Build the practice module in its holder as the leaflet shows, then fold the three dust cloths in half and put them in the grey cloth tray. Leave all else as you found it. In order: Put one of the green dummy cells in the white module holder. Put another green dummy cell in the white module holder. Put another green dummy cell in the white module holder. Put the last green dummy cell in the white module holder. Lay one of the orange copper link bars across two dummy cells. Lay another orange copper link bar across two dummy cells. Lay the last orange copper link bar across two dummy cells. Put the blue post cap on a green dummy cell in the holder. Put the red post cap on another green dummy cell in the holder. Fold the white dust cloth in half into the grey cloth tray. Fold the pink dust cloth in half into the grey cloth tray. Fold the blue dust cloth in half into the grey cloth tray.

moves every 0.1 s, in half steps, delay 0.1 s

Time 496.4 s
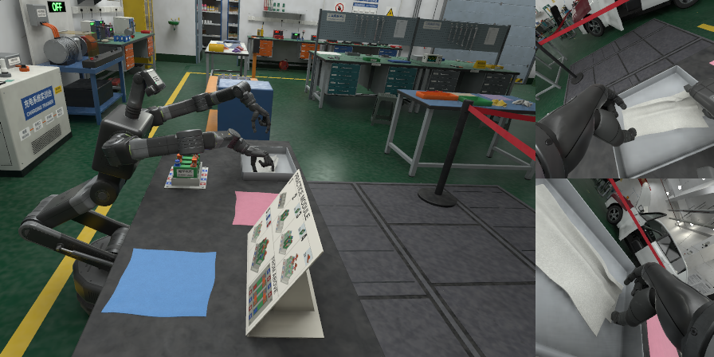C526 R508666615536591478593467514041t515508624i515584625m506544574r490541566l479539560e434612552 L501633665502597476400499490027t515482624i515424625m506457574r490460566l478461560e417615719

R500476500t500501500i500499500 L514516505500506500500t500499500i500501500
R504474502503502500500t499505500i500495500r500500499l500500499 L519522505500506500500t500495499i500505499m500500499r500500499l500500499
R506476505506502505500t500514499i501487499m500500497r500500497l501500498 L523524507499508498500t500498500i500502500m500500501r500500501l501500500
R509484505509506508500t500503500i500499500m499500500r499500500l501500500 L525528509499508498500t500496500i500504500m499500500r500500499l501500499
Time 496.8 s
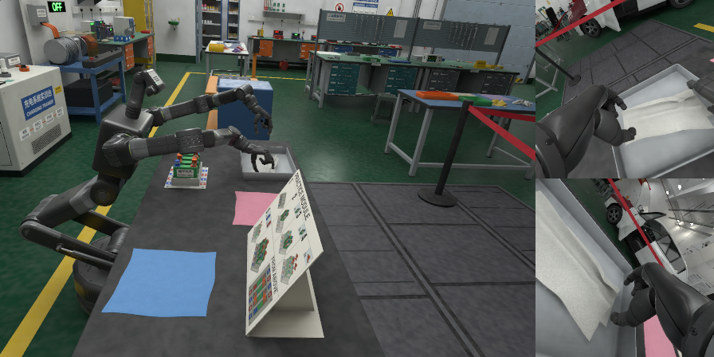C526 R509662615535591479593467514039t515508624i515581625m506544574r490541566l478539560e433611552 L504636666500597476400499494023t515480624i515427625m507457573r490460565l478461559e418617718

R509490505510508513500t500503500i500497500m500500501r500500501 L525530509500510497500t500500501i500499501m500500501r500500501l501500500
R506496505511510514500i499504500l500500501 L523528507502510499500
R508494504513510513500i499500500 L526530508500508500500i500501500
R508496504513508513500t500502500i500498500 L526528508500508500500i500501500
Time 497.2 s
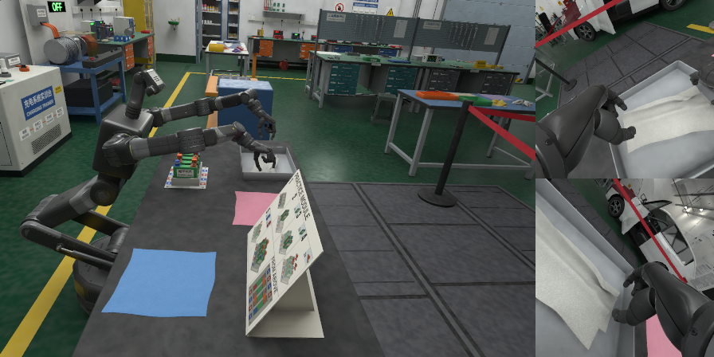C526 R511661617527595484596474507032t515513624i515578625m506544574r490541566l479539560e434611554 L509642667499597476400499500023t515479625i515426626m506457574r490460566l479461559e419621716

R509498505513508513500t500508499i501490499m500500498r500500498l500501499 L526530508500508500500t500499500
R510498507513508513500t500501500i500499500m500500499r499500500l500501500 L525530509502510499500i500501500
R510498507513510513500t500511499i501491499m500500498r500500499l500500499 L525530509500508497500t500498500i500502500
R512496506513510513500t500501501i500502501m500500501r500500501l500500501 L525528509500508497500
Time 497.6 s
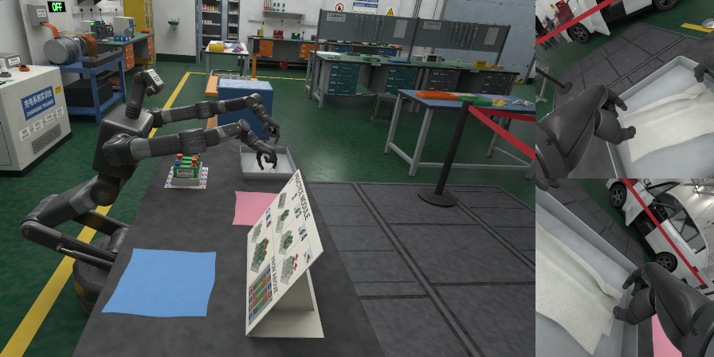C526 R513661618518598490598482499026t515518624i515573625m506544573r490541565l479540559e435612556 L515648669498597476400499506022t515479625i515428626m507457574r490460566l479461559e421624712

R509496505513510513500t500505500i500495500l500499500e505506524 L523528507500508500500i500502500
R509496505513508513500t501513497i501486497m500500498r500500498l500500498e505506524 L523528507500510500500t500499500
R508496504513508513500t500502500i500499500m500500501r500499500l501500500e504504522 L522528506500510500500
R506498501510508513500i499504501m500500501r500500501e505510519 L518528504
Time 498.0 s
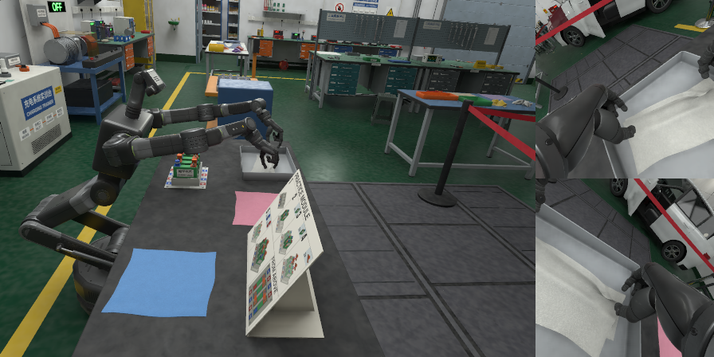C526 R515661620508600498599492492010t516528623i516563624m506543572r490540565l478539558e436613560 L520654671497597476401499512019t515477625i516430626m507457574r490460566l479461559e423626707

R504498502509508511500l500500501 L514528502
R505498504508506507500 L508524501
R506498505506504505500 L504520502
R504502505 L501512502
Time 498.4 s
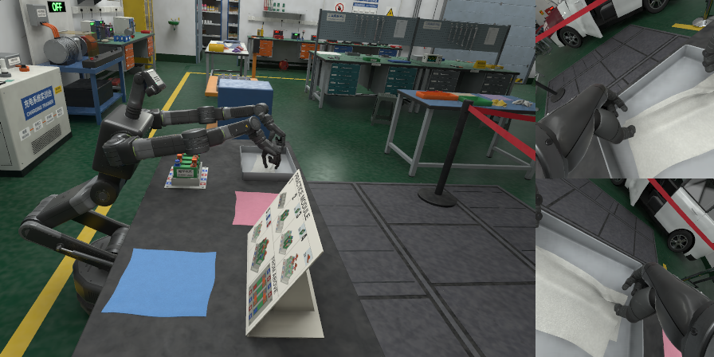C526 R516661621502600503599499487018t515524624i515570626m506543574r490540566l478539559e436614562 L523660671496597476401499514019t515477625i516430626m507457574r490460566l479461559e425628702

R500504503 L500508500
R498504501
R499500498
hold
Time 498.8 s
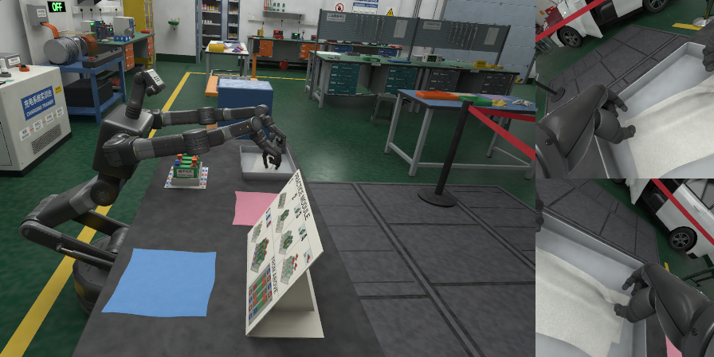C526 R516662621501600504599500487018t515523624i515570626m506543574r490540566l478539559e437615564 L524661671496597476401500514019t515477625i516430626m507457574r490460566l479461559e426629701

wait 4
L494498499
L493498500
hold
hold
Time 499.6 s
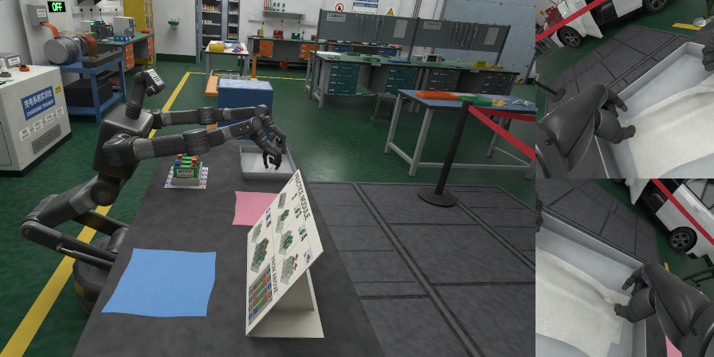C526 R516662621501600504599500487018t515523624i515570626m506543574r490540566l478539559e437615564 L523661671496597476401500514019t515477625i516430626m507457574r490460566l479461559e425629702

hold
R494500499500498500500t500502500i500498500 L497500500t500498500i500501500
R493500498t500504500i500497500 L496500501t500496500i500504500
R490502497498494501500t500505499i500495499r500500499 L497504502t500495499i500506499r500500499
R488504497498492501500t501513497i502487497m500500498r500500497l501500498 L495504504500502500500t501487497i501514497m500500497r500500497l500500498
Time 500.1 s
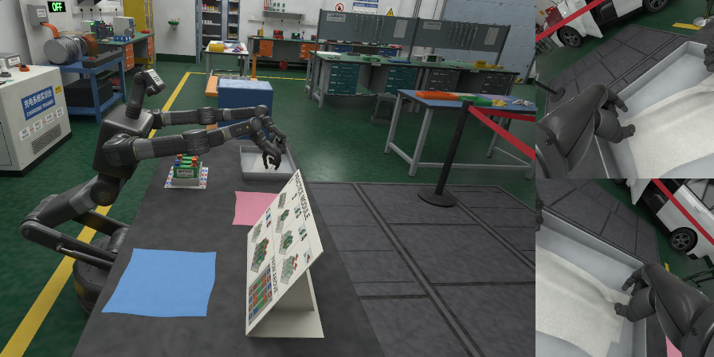C526 R516662621500600504599500488015t515526624i515568626m506543574r490540566l478539559e437615563 L523662672496597476401500514015t515474625i516432626m507457574r490460566l479461559e425629702

R486504498500490503500t500501500i500498500m500500501r499500500l501500500 L496506505t500496500i500503500m499500500r499500500l499500500
R488504497501492502500t501508498i501492498m500500499r500500499l500500499 L495506504t500493498i500507498m500500499r500500499l500500499
R489504496501494502500t499496501i499503501m500500501r500500502l500500501 L495508504t499504501i499497501m500500502r500500501l500500501
R490506497500494500500t500502500i500498500r500500501 L495508504501500502500t500497499i500504499m500499500
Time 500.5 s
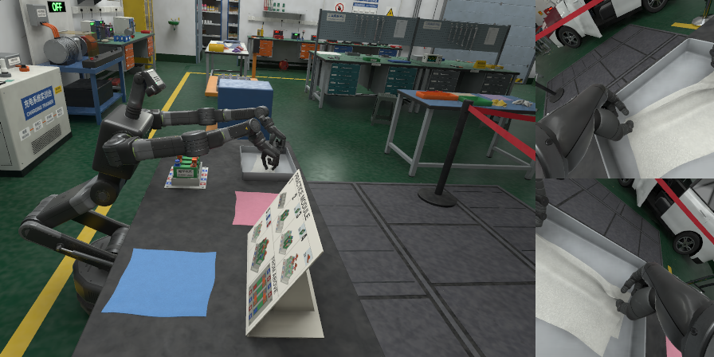C526 R514663621499600504600501493003t516534623i516560624m506543573r490540565l479539558e436616561 L524664673496597476401499515002t516466623i516441624m506457573r490460565l479461559e425630702

R493506500t501513496i502488496m500500498r500500498l500500499 L496506501t501490497i502511496m500500498r500499498l500500498
R496506498t500501500i499500500m500500501r500500501l500500501 L496504498t500499500i500501500m499500500r500500501l500500501
R496506498t501509498i501492498m500500499r500500499l500500499 L494504499t499505502i499493502m500500501r500500501
R497504500t499491503i498509503m500500502r500500501l501500501
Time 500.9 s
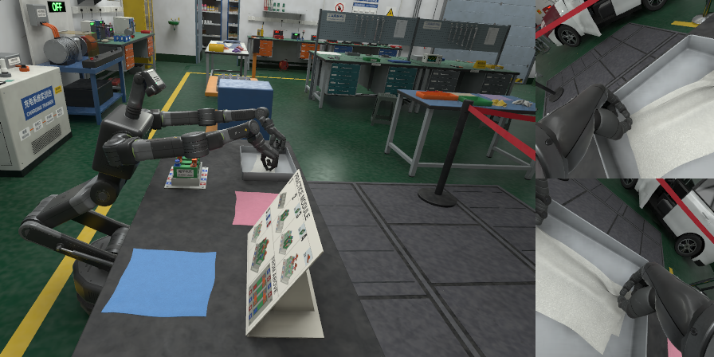C526 R513665620499600503600501496000t516538622i516556623m506543573r490540565l478539559e436617559 L524665673495597476401498515000t516463622i517445623m506457573r490460565l479461559e426631701

Rm500500501
Rr500500501
hold
hold
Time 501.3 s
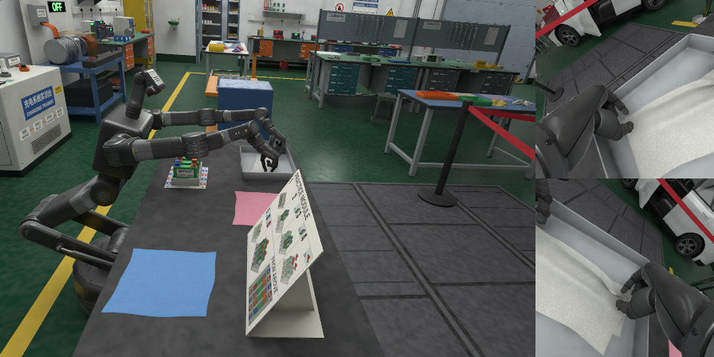C526 R513666620499600503600501496006t515531624i515562625m506543575r490540566l479539559e436617559 L523666673495597477401498515007t515469624i516438625m506456574r490460566l478461560e425631702

R497500500 L497500500
R497502500 L497504500
R499506498 L496506498
R498506497 L494506499
R498508497501500502500 L494506499
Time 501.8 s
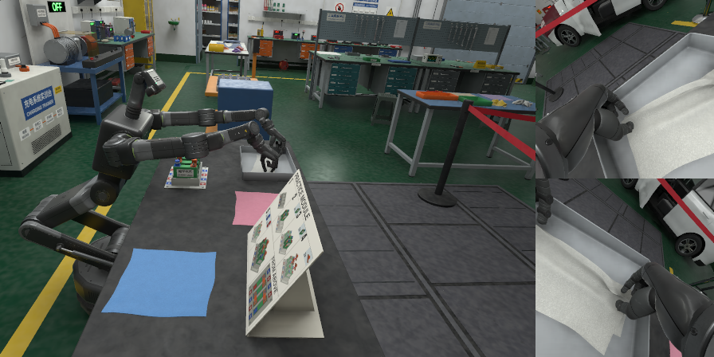C526 R513666621499600503600501496007t515531624i515562625m506543575r490540566l479539559e436617559 L524667673495597477401498515007t515469624i516438625m506456574r490460566l478461560e426632702

R497506500 L494506499
R497506500 L494506499
R497504500 L496506501
R497504500 L496504501
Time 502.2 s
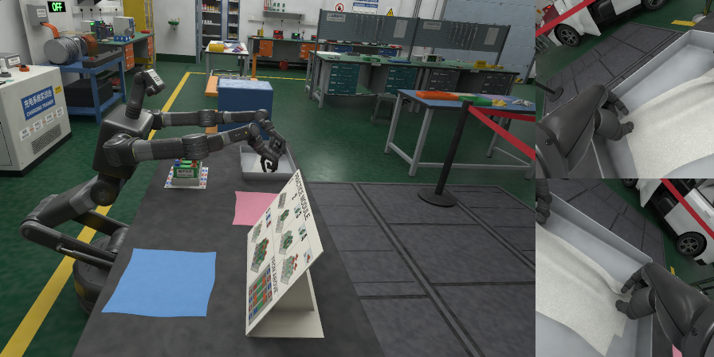C526 R513668620498600504600502496007t515531624i515562625m506543575r490540566l479539559e437618559 L523668673495597477401498515007t515469624i516438625m506456574r490460566l478461560e425633702

hold
hold
hold
hold
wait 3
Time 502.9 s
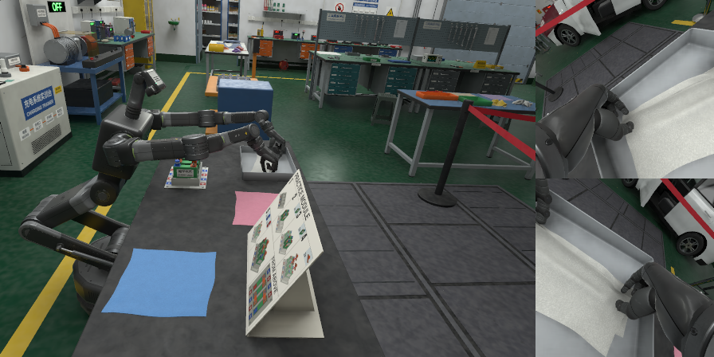C526 R513669620498600504600502496007t515531624i515562625m506543575r490540566l479539559e437619559 L523669673495597477401498515007t515469624i516438625m506456574r490460566l478461560e425633703

Rt500501500 Lt500499500
Rt500508498i501494498m500500499r500500499l500500499 Lt501494499i501504499m500500499r500500499l500500499
Rt501514496i502487496m500500497r500500497l500500498 Lt500497500i500501500m500500501r500500501l501500500
Rt502516495i503485495l501500497 Lt500497499i500502499m500501500r499500500
R498498501t501511496m500500497r500500497 Lt501492498i501507498m500500498r500500498l500500498
Rm500500497r500500497l501500497 Lt500501500i500499500m499500500r500500499l499500500
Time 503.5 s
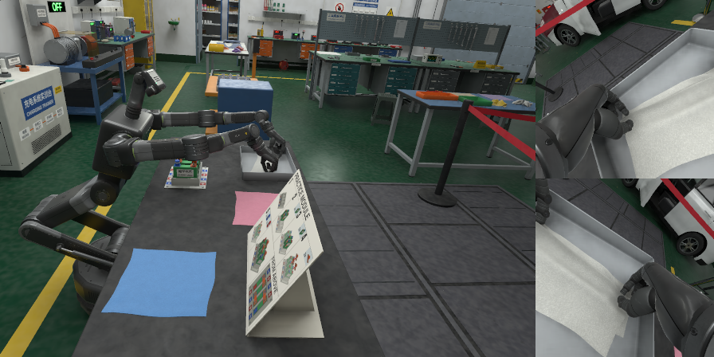C526 R513669620498600504600502496000t516540622i517554623m507543572r490540563l479539557e437619559 L523669673495597477401498515001t515465624i516441624m506457574r490460566l479461560e425633702

Rt501510497i501491497m500500497r500500497 Lt500496499i500503500m500500499l500500499
Rm500500497r500500497l500500498 Lt501491497i501507498m500500497r500499498l501499498
Ri501490496m500500497r500500497l500500498 Lt501486495i502513495r500500497
Rt501509497i501491497m500500497l500501498 Lm500500497r500500497l501499497
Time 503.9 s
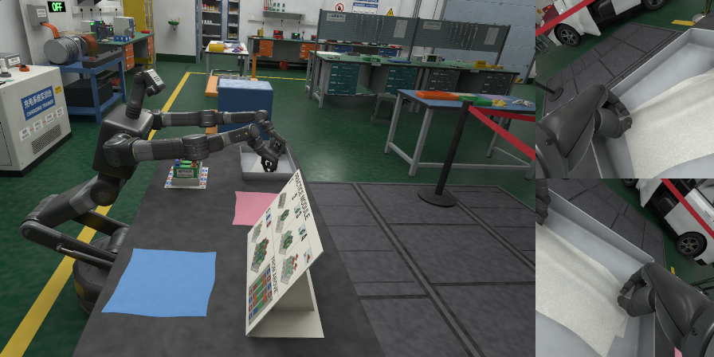C526 R513669621498600504600502496000t516540623i517555624m507544568r490540560l479539554e437619559 L523669673495597477401498515000t516460623i517445624m506456571r490459564l479460557e425633703

Rt501511496i502489496m500500497r500501498l500501498 Li502511496m500500497r500500497
Rm500500497 Lt501489496m500500497r500500497l500500498
Rt501512496i502488496r500501499l500501499 Lm500500497l500500498
Rm500501498r499501499 Lt501488496m500500497r500499497l500500498
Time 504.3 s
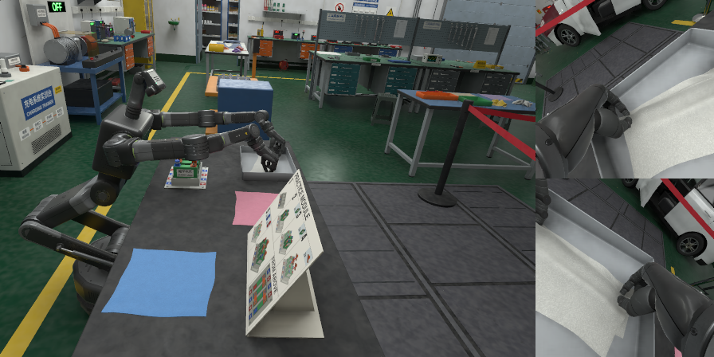C526 R513669621498600504600502496000t516540623i517554624m507544564r491541558l479540552e437619559 L523669673495597477401498515000t516460623i517445624m506456568r490460560l479460555e425633703

Ri501488495l500501499 Lm500500497l500499498
Rt501514495i502488495r499501499l500501499 Lm500500497r500499498l500499498
Rr500501499 Li501512495m500499498r500499498l500499498
Rr500502499 Lt501488495m500499498
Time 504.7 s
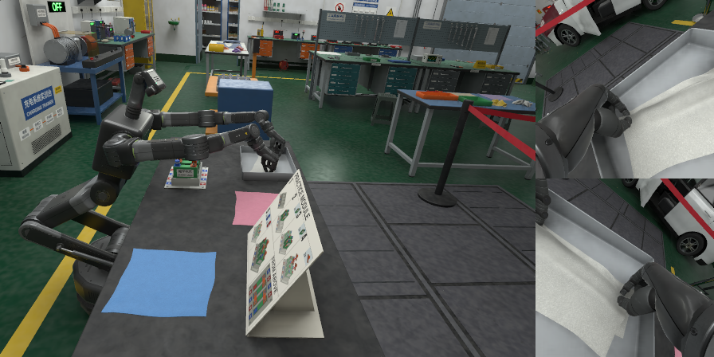C526 R513669621498600504600502496000t516540623i517554624m507545563r490542556l478542551e437619559 L523669673495597477401498515000t515459623i517445624m506456564r490459558l478459552e425633703

Ri501487495 Li502512495r500499499
Lr499499499
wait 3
Rt501515495
hold
R497496500 L496494498
R496492498t501515494i502486494 L496490498
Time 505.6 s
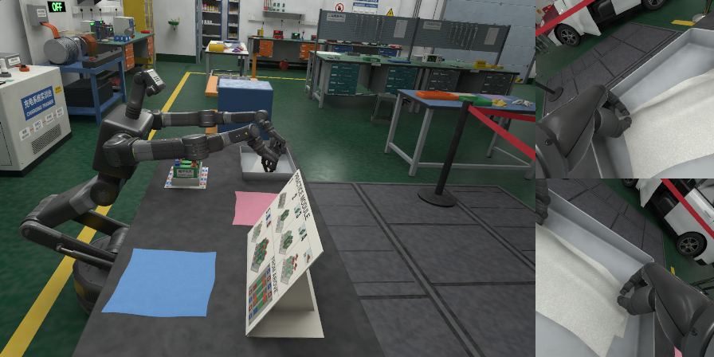C526 R513669621498600504600502496000t516540624i517554625m507545563r490543556l478542551e437619559 L523669673495597477401498515000t515459623i517445624m506455563r490457556l478458551e425633703

R497488500 L496484498
R499484498 L494480499
R497478500 L493474500
R497474500 L490472500
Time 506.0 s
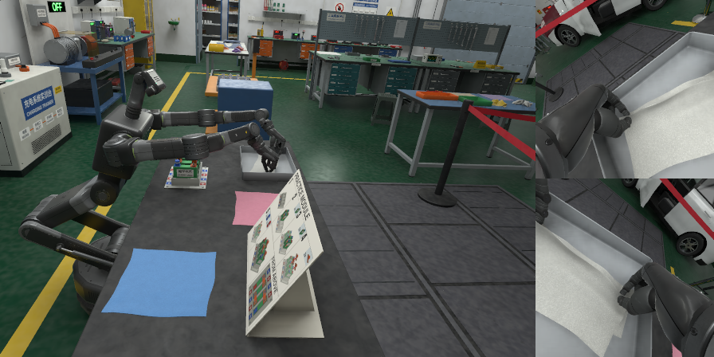C526 R513667620498600504600502496000t515540624i516554625m507545563r490543556l478542551e437618559 L523666673495597477401499515000t515459623i517445624m506455563r490457556l478458551e425632702

R494472499 L486470501t502488496
R494474499e498486507 L483470501
R492474499 L481470502499496498500
R492472499 L477472503500494500500e489488529
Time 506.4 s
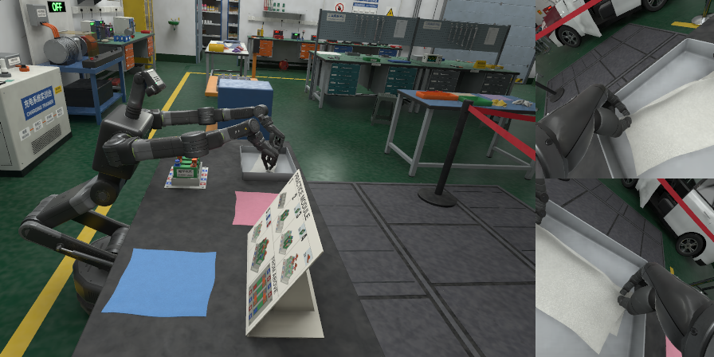C526 R513663620498600504600502496000t515541624i516554625m507545563r490543556l478542551e436616559 L522661673495597477401499515000t515459623i517444624m506455563r490457556l478458551e425630704

R489474499502500499500 L474474502500494500500i502513495
R489474499 L473474501500496500500
R489472499 L474476500500496500500
R489472499502502499500 L474474500502496499500t502488495
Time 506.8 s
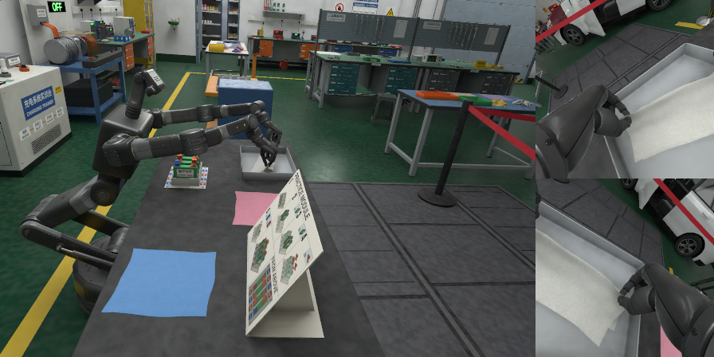C526 R511658620499600505600501496000t515541624i516554625m507545563r490543556l478542551e435613558 L517657673496597476401499511000t515459623i517445624m506455563r490457556l478458551e422628711

R489474499 L476474501502496499500
R489476499502500499500 L476474501500496500500
R489474499502500499500 L474476500500496500500
R489474499 L474476500500496500500
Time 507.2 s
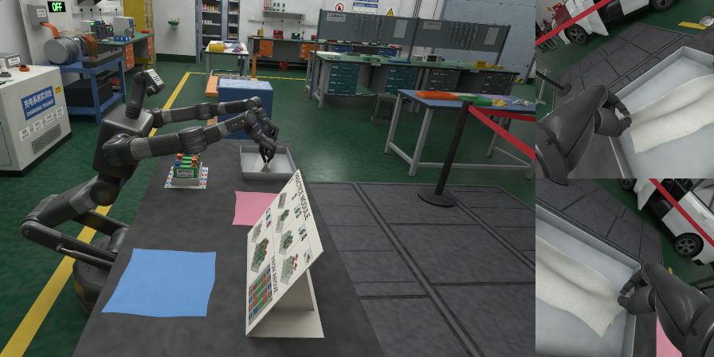C526 R509654620499600505600501495000t515541623i516554625m507545563r490543556l478542551e435611557 L513652674498597477400499508000t515459623i517445624m506455563r490457556l478458551e420627716

R488474497502500499500 L474476500502496499500
R486474498 L474476500500494500500
R486476498502498499500 L474476500500494500500
R486474498500494500500 L475476497500494500500
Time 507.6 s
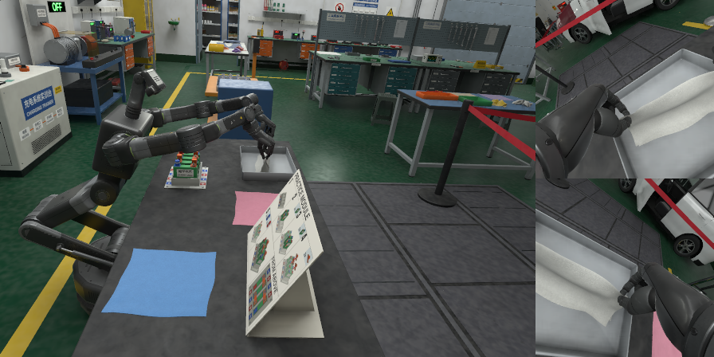C526 R507649620500600506600500495000t515541623i516554625m507545563r490543556l478542551e434609555 L509648674499597477400500504000t515459623i517445624m506455563r490457556l478458551e418626720

R486476498500492500500 L474476500500494500500
R484474499e494488495 L475478497500494500500
R484476499500494500500e494488495 L476476498500494500500
R486476498500494500500e494488495 L475476497500494500500
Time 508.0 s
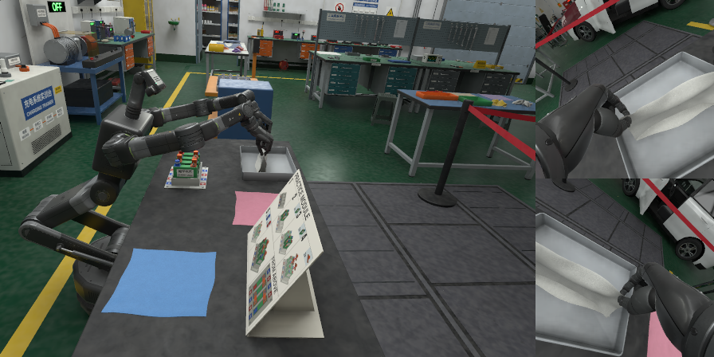C526 R505645620500600506600500499000t515541623i516554625m507545563r490543556l478542551e433607554 L505644674500597477400500500000t515459623i517445624m506455563r490457556l478458551e416624723

R485476497500494500500 L473476498
R485476497500494500500 L473478498500496500500
R486476498500494500500 L474476500500494500500e492484509
R484476499500494500500 L476476498500494500500
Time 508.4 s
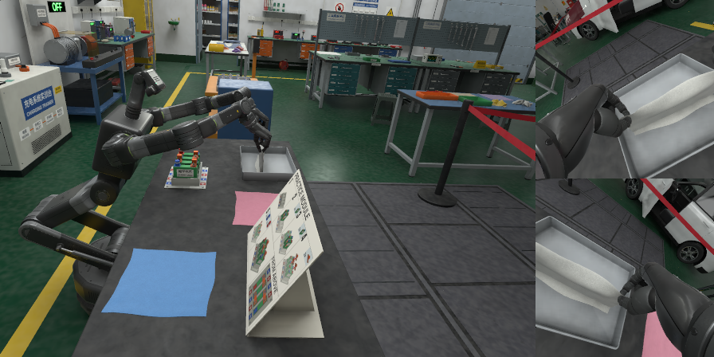C526 R503641620500600506600500503000t515541623i516554625m507545563r490543556l478542551e431605552 L500640673501597477400500497000t515459623i517445624m506455563r490457556l478458551e414622726

R483476498500494500500 L475476497501494502500
R485476497500494500500 L475478497501494502500
R488476497500494500500 L476476498500494500500
R487478500 L479478499
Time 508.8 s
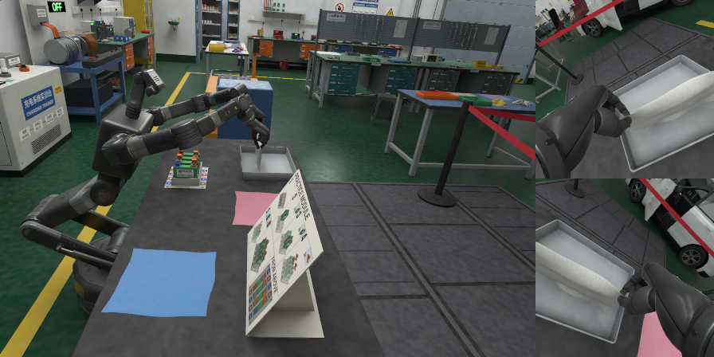C526 R500637620499600506600500507000t515541623i516554625m507545563r490543556l478542551e430603551 L496636673501597477400500493000t515459623i517445624m506455563r490457556l478458551e412619727

R487482500500496500500 L482482499500496500500
R489486499 L483486498
R493488498501496502500 L488488497
R494490499 L492490499500498500500
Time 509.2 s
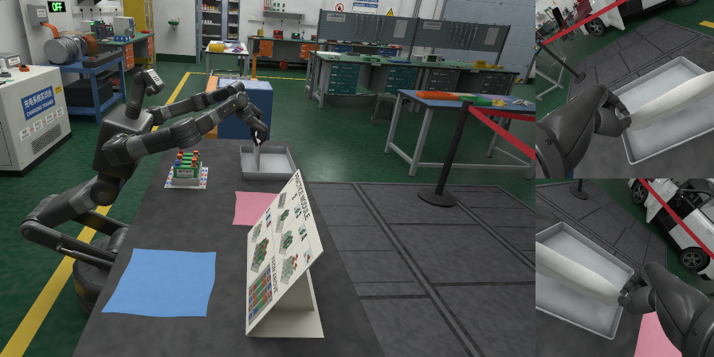C526 R498634620499600506600500509000t514541623i516554625m507545563r490543556l478542551e430602550 L493634673502597477400500490000t515459623i517445624m506455563r490457556l478458551e411618729

R496494498 L494494499
hold
hold
hold
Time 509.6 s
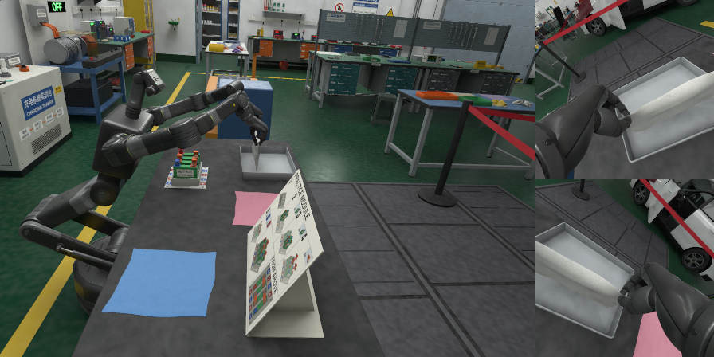C526 R498633619498600507599501511000t514541623i516554625m507545563r490543556l478542551e429602550 L492633673502597477401500490000t515459623i517445624m506455563r490457556l478458551e411617729

hold
hold
hold
hold
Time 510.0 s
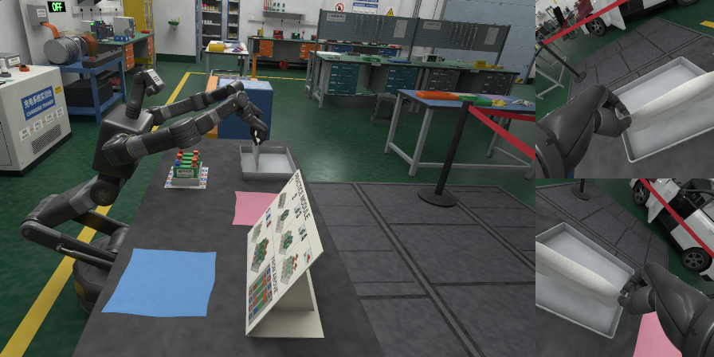C526 R498633619499600507599501511000t514541623i516554625m507545563r490543556l478542551e429602550 L492633673502597477401500490000t515459623i517445624m506455563r490457556l478458551e411617729

L499496498
hold
hold
hold
L499500498
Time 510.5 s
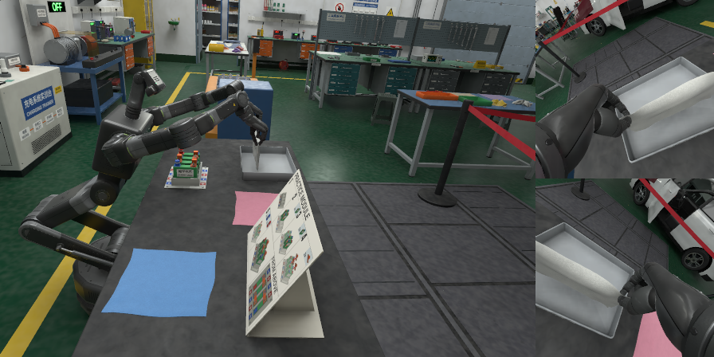C526 R498633619499600507599501511000t514541623i516554625m507545563r490543556l478542551e429602550 L492633673502597477401500490000t515459623i517445624m506455563r490457556l478458551e411617729

R497500500 L499502498
R499504498500500497500 L499504498
R500508500 L498506501
R500510500 L498508501
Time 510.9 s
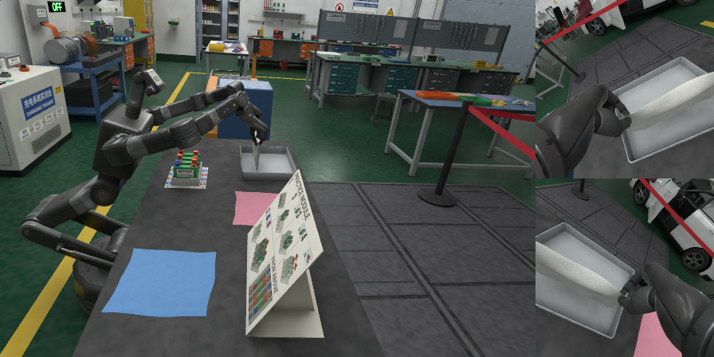C526 R498633620499600507599500511000t514541623i516554625m507545563r490543556l478542551e429602549 L492633673502597477401500490000t515459623i517445624m506455563r490457556l478458551e411618729

R500510500 L500510500
R502510499 L502512499
R504510499 L503512500
R507510500 L506510501
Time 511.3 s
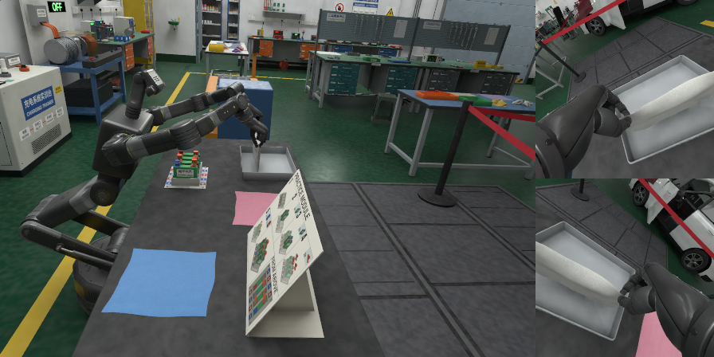C526 R498636620500600507599500511000t514541623i516554625m507545563r490543556l478542551e430603549 L493636673502597477401500490000t515459623i517445624m506455563r490457556l478458551e411619729

R507508500 L507508500
R507508500 L509508498
R507508500 L507508500
R506510501 L506508501
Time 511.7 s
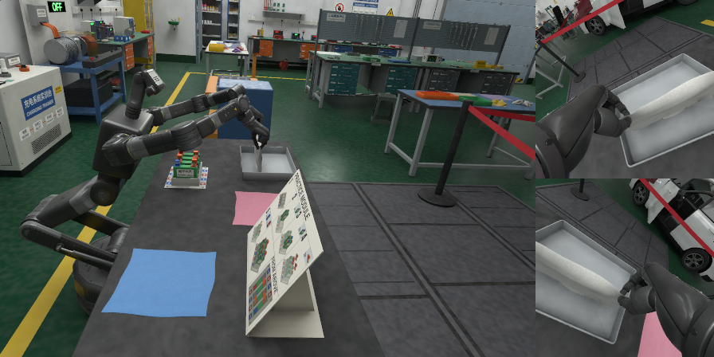C526 R500638620500600507599500511000t514541623i516554625m507545563r490543556l478542551e431605549 L495638673502597477401500490000t515459623i517445624m506455563r490457556l478458551e412620729

R503510500 L503510500
R500512500 L502510499
R499512498 L499512498
R496512498 L497512500
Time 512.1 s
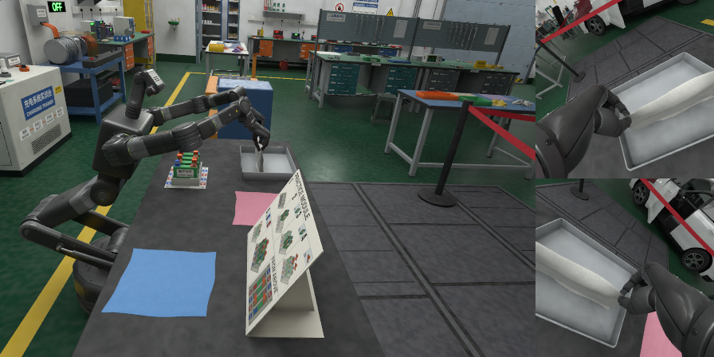C526 R501640620500600507599500511000t514541623i516554625m507545563r490543556l478542551e431606550 L496640673502597477401500490000t515459623i517445624m506455563r490457556l478458551e412621729

R494510499 L494512499
R494510499 L492508499
R493508498 L492508499
R493506498e499498498 L494506499
